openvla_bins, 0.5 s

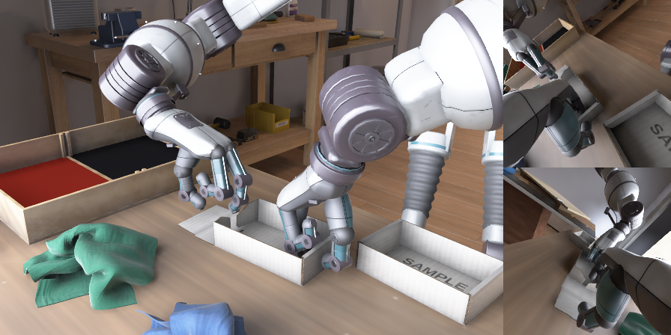R -56 64 811, 17 96 22, 76 2 -65, 36, tips 23 19 141, 23 97 142, 9 54 93. L 96 141 706, 14 97 21, 62 8 -78, 0, tips 25 -44 133, 28 -69 133, 8 -56 78. Camera 401, 0 -93 -38

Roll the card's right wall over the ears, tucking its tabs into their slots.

116 132 143 139 123 142 76 128 128 128 128 128 128 128 128 128 128 128 128 128 128 128 0 128 128 128 128 128 128 128 128 128
